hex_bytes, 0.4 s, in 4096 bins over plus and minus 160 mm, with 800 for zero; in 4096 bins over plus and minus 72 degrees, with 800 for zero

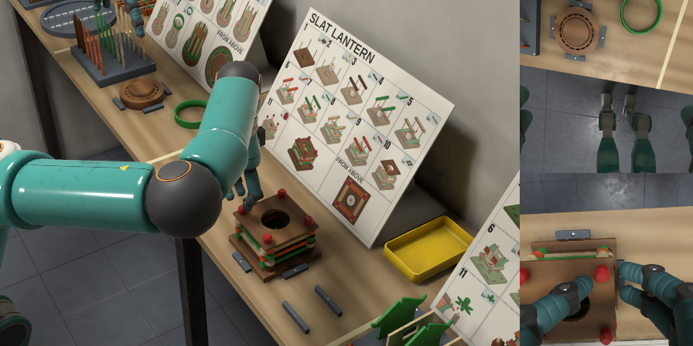R -34 842 947, 0 100 0, -53 0 85, 22, tips 0 -20 146, 12 19 147, -12 19 147. L -284 690 1326, 0 100 0, 63 0 -77, 126, tips 0 75 145, 12 -74 147, -12 -74 147. Base. Camera 953, 0 64 77, 100 0 0

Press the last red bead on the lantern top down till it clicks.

8018A5865800800800D23800800800800800800800800800800800800800800800000800800800800800800800800800800800800
